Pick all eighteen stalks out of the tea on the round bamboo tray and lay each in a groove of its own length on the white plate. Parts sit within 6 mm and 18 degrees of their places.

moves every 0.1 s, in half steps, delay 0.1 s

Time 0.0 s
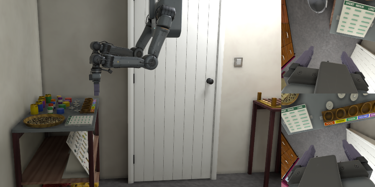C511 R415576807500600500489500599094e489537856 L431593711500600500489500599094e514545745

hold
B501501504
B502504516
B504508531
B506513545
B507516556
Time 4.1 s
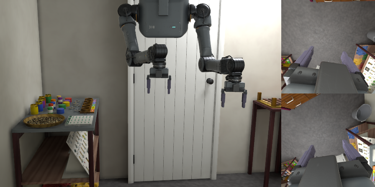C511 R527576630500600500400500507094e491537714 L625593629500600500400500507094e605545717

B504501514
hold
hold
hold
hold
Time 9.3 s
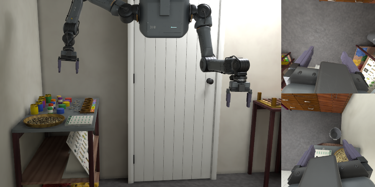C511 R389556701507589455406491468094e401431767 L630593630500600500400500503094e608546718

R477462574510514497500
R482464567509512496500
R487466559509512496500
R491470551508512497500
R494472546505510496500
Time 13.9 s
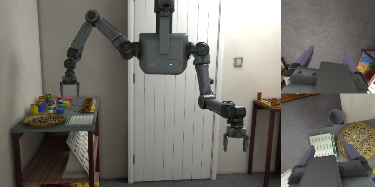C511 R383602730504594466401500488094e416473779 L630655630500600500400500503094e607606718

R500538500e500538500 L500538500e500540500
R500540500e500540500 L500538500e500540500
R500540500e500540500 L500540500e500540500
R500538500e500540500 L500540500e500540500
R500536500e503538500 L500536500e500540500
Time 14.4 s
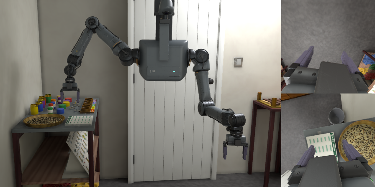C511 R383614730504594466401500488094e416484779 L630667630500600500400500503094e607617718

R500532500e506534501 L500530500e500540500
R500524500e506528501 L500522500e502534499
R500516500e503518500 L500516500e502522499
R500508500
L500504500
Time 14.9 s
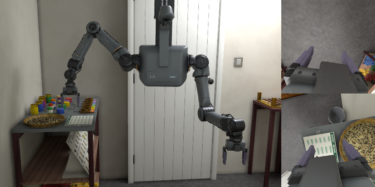C511 R383620730504594466401500488094e418492780 L630674630500600500400500503094e608626718

hold
hold
hold
R489506505500494500460
R474514512500486500460
R454520519500478500460
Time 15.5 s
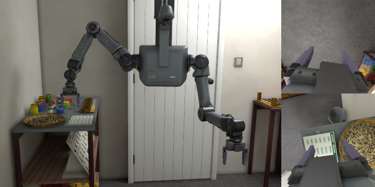C511 R382621731505594466401500486094e417493779 L630674630500600500400500503094e608626718

R439526522500472500500
R430538526500470500460
R431546528500470500460
R445552523500474500460
R462556516501480502463
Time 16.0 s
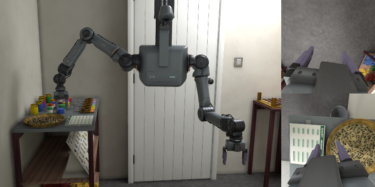C511 R366630737514594468408501461047e406504774 L630674630500600500400500503094e608626718

R478550511501486502500
R489540505500492500500
R494530502500496500500
R496520501
R498510501
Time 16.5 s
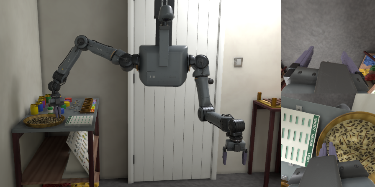C511 R359642739518594470413501450010e399516769 L630674630500600500400500503094e608626718

hold
R500500500
hold
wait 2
R500514500500496500500
R501524502
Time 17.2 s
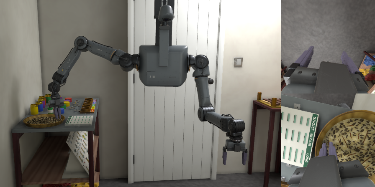C511 R359643740517594470413501450010e399517769 L630674630500600500400500503094e608626718

R503522500
R500512500
R498508501
R498510501
hold
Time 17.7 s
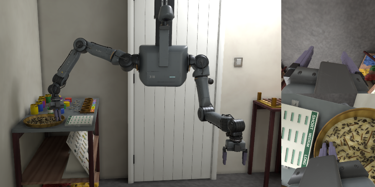C511 R359647740518594471414501449010e398520768 L630674630500600500400500503094e608626718

hold
hold
R500506500
R500502500501500502490
hold
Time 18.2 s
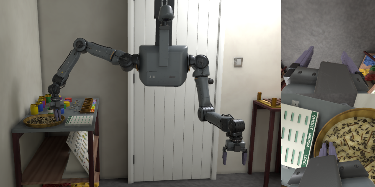C511 R359647740518594471414501449010e398520768 L630674630500600500400500503094e608626718

hold
hold
hold
R501502502
R501498502
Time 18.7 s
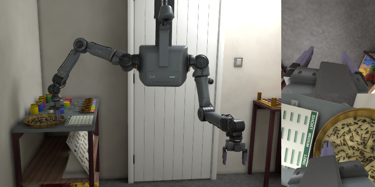C511 R359647739518594471414500449002e398519768 L630674630500600500400500503094e608626718

R505484504500502500500
R510468510500506500500
R530464530500518500500
R554470550500528500500
R573488566500534500500
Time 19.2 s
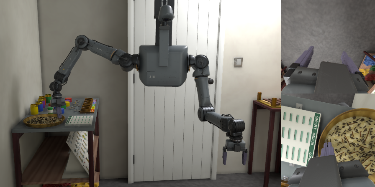C511 R362641743516594470411500455002e401513772 L630674630500600500400500503094e608626718

R581506570499536498500
R565520554499530498500
R539526536500522500500
R517518517500512500500
hold
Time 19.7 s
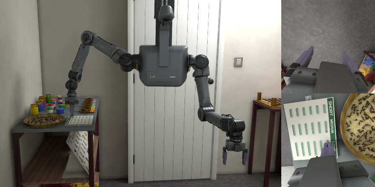C511 R379643758506594466402500482002e408507783 L630674631500600500400500503094e608626718

hold
hold
hold
hold
hold
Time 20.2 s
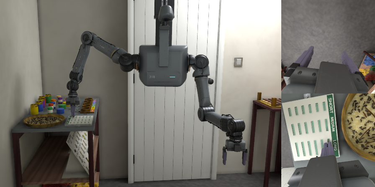C511 R380644759506594466401500484002e408508784 L630674630500600500400500503094e608626718

R499502498500494500500
R500504497500488500500
R500506497500488500500
R500506500500492500510
R500504500500496500508
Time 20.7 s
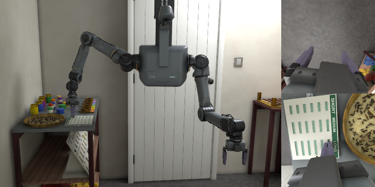C511 R380645758508594467403500477002e407508782 L630674630500600500400500503094e608626718

hold
hold
hold
hold
R497498500500504500500
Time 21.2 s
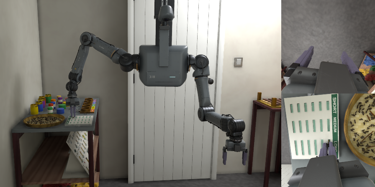C511 R380645758509594467403500475009e407509782 L630674630500600500400500503094e608626718

R489488495500516500500
R480478490500528500500
R467474485500540500500
R452474475500548500500
R440480469500552500500
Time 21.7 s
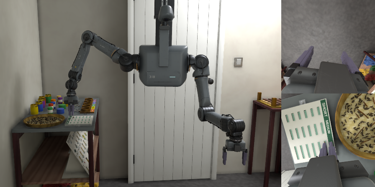C511 R376641756502594466400500495009e409506785 L630674630500600500400500503094e608626718

R432488465500556500500
R428494463500556500500
R427498464501556502500
R428500466501558502500
R430500465500558500500
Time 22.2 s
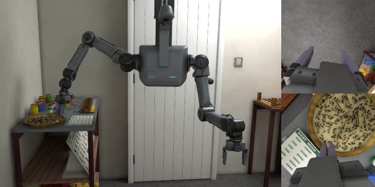C511 R357638747484594470411500546009e408509786 L630674630500600500400500503094e608626718

R430500465500556500500
R429500468500556500500
R430502469500556500500
R433504470500556500500
R441508474501556502500
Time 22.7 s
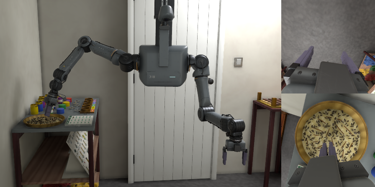C511 R338638738471594482448501585009e401518780 L630674630500600500400500503094e608626718

R452514478501556502500
R464524484501546502500
R477530489500532500500
R489520495500516500500
hold
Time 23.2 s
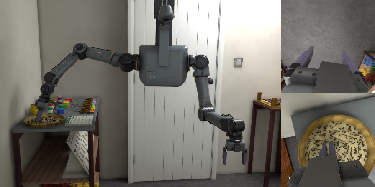C511 R326643732466594497491500600009e395530770 L630674630500600500400500503094e608626718

R498500501
hold
R500502500
R501508504500504500500
R499514508500506500500
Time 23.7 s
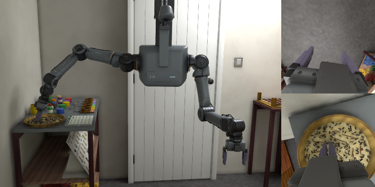C511 R325644732466594498493500600009e395531769 L630674630500600500400500503094e608626718

R498514504500504500500
R500510500500502500491
hold
hold
hold
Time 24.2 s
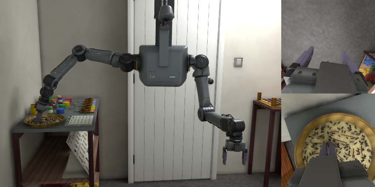C511 R325647733466594499496500600009e394532768 L630674630500600500400500503094e608626718

hold
hold
R500498500
R503486500500496500500
R507472500500488500500
